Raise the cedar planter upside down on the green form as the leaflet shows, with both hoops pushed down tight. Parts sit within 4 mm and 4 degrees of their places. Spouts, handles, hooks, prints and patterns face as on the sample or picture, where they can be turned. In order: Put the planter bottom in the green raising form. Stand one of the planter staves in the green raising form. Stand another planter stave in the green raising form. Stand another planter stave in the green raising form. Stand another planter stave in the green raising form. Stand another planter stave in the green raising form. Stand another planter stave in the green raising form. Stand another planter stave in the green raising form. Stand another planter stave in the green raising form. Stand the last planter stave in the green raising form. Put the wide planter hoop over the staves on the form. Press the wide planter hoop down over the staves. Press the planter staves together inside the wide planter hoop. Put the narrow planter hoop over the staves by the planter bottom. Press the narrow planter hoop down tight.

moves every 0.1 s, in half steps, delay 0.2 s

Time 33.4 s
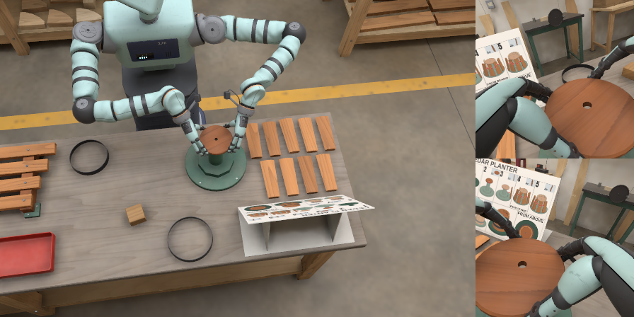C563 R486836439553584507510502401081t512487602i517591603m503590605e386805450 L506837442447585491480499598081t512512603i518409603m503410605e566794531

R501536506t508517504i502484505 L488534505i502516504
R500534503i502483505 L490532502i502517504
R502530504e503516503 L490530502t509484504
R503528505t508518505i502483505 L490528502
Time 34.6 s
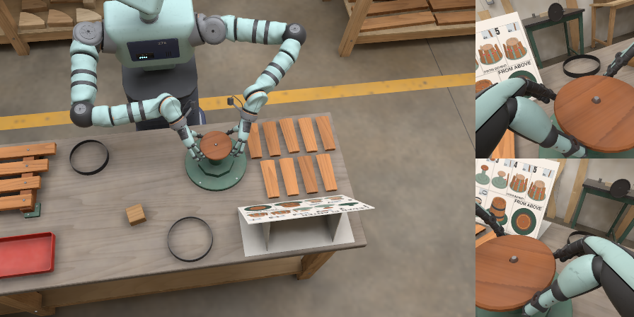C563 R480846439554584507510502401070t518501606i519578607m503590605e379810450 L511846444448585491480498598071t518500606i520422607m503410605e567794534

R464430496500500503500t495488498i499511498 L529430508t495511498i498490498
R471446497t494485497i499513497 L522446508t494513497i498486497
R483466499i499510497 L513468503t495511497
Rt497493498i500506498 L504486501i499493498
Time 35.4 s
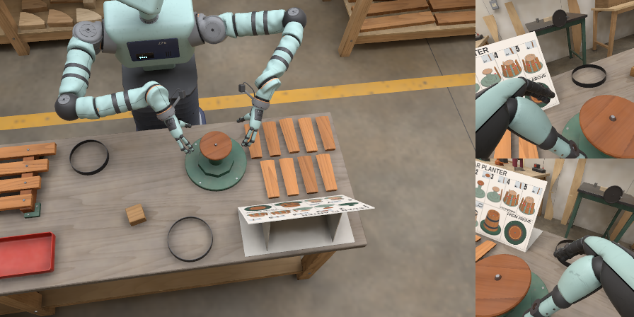C563 R472829438553585507510502401081t513490603i518587605m503590605e373800450 L519830445448585491480498598081t513510603i518411604m503410605e566786540

R496496502 L495496503
R493498502 L495494503
R493498502
L497496503
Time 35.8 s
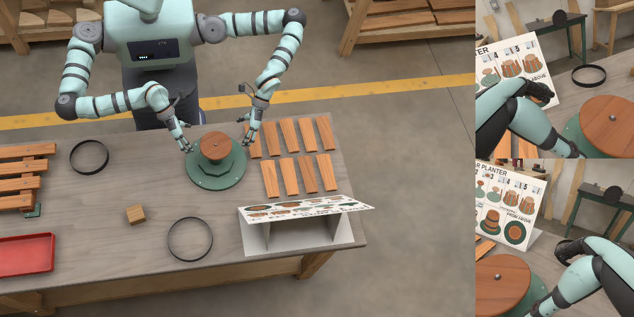C563 R472829438553585507510502401081t513489603i518589604m503590605e372800450 L519829445448585491480498598081t513511603i517411604m503410605e566786540

L497496503
hold
hold
B499505499
B498515497
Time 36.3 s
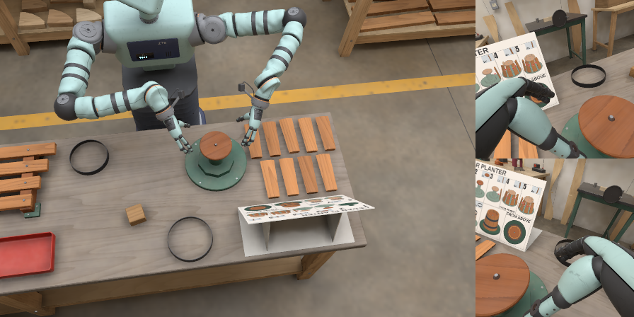C563 R472829438553585507510502401081t513489603i518589604m503590605e372800450 L519829445448585491480498598081t513511603i517411604m503410605e565785541

B498526494
B497536492
L512502505500500503500 B496545491
L507500504 B495553489
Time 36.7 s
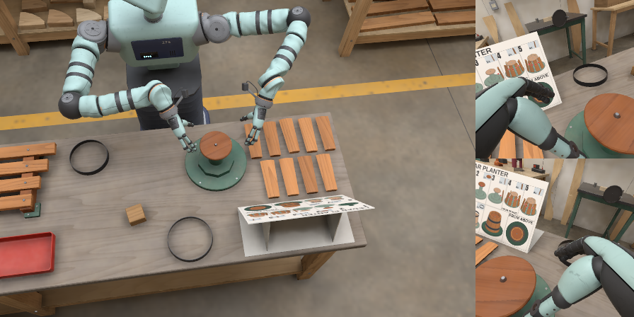C563 R479829440553584506508502400081t513489603i518589604m503590605e381800453 L526829446448585492482498598081t513511603i517411604m503410605e576785541

B494559488
B494562487
B494564486
B494564486
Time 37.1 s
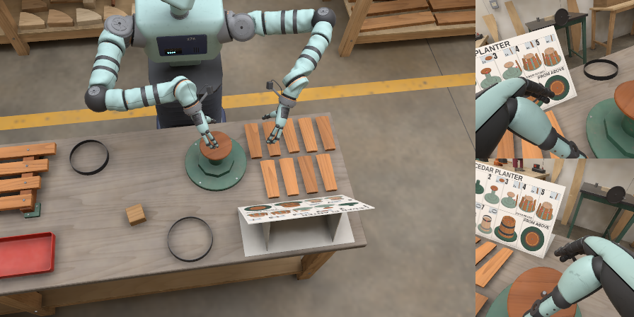C563 R501829444553585504505502400081t513489603i518589604m503590605e402800461 L548829449447585494486498599081t513511603i517411604m503410605e600785542

B494562487
B494558488
B495552489
B496544490
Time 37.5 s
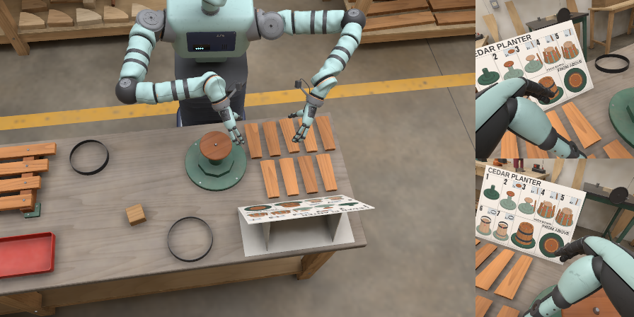C563 R524829448553585502501502400081t513489603i518589604m503590605e425800469 L571829451447584496490498599081t513511603i517411604m503410605e626786541

B497536492
B497526495
B498514497
R493496502
